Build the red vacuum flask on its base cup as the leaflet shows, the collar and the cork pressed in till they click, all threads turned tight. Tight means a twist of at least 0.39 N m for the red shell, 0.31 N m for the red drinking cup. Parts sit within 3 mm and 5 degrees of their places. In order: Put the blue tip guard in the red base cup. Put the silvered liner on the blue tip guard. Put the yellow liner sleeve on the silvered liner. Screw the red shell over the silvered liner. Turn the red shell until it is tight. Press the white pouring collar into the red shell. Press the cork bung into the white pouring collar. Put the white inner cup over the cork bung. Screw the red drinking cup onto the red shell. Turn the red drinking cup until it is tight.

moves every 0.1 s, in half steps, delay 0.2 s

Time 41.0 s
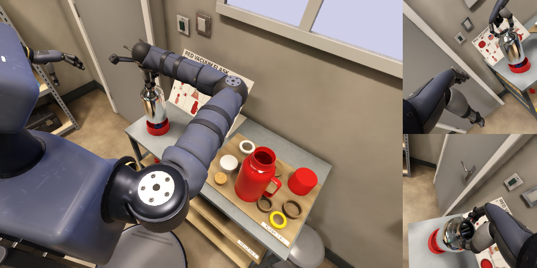C551 R455637428500600500491500600044t515513624i523573625m506572625r490543556l478542551e527592361 L371633433519597517428526435096t515512623i521394624m504394625r487393622l472396602e314633350

hold
hold
R501496498
hold
hold
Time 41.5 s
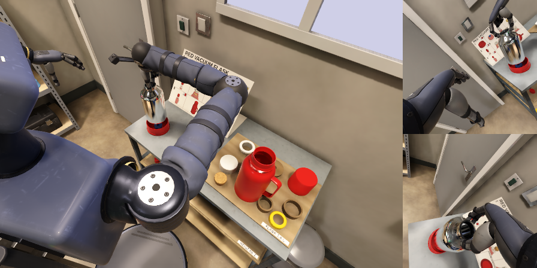C551 R455637428500600500491500600044t515514624i524573625m506572625r490543556l478542551e527592361 L371633433519597517428526435096t515512623i521394624m504394625r487393622l472396602e314633350

hold
R500498497
R501502496
R502508494
R502510494
R502508497
R501508498
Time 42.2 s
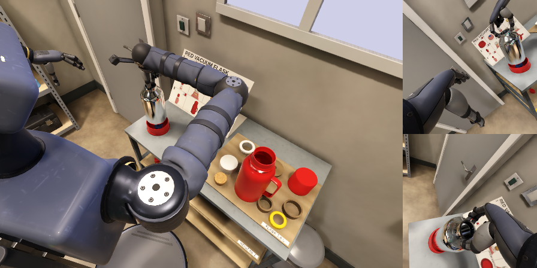C551 R455639427500600500491500600044t515514624i524573625m506572625r490543556l478542551e528593361 L371633433519597517428526435096t515512623i521394624m504394625r487393622l472396602e314633350

R500510500
R498510499
R498508499
R500508497
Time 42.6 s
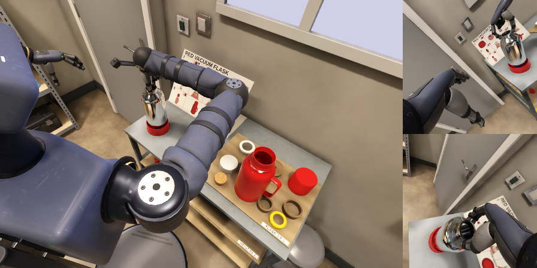C551 R455641427500600500491500600044t515514624i524573625m506572625r490543556l478542551e528594361 L371633433519597517428526435096t515512623i521394624m504394625r487393622l472396602e314633350

R501508498
R500508500
R500508500
R500510500
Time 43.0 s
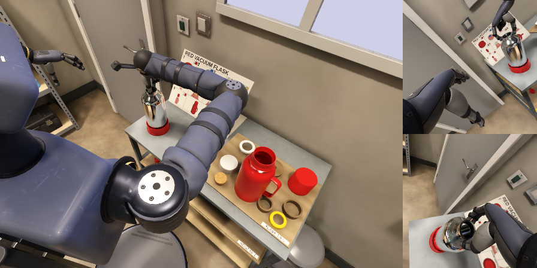C551 R455643427500600500491500600044t515514624i524573625m506572625r490543556l478542551e528595361 L371633433519597517428526435096t515512623i521394624m504394625r487393622l472396602e314633350

R500508500
R500508500
R500508500
R500508500e500498500
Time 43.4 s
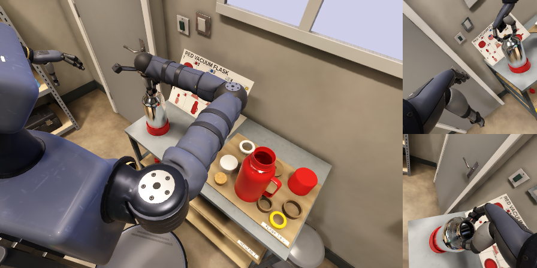C551 R455646427500600500491500600044t515514624i524573625m506572625r490543556l478542551e528597361 L371633433519597517428526435096t515512623i521394624m504394625r487393622l472396602e314633350

R499508502
R499508502
R500506500
hold
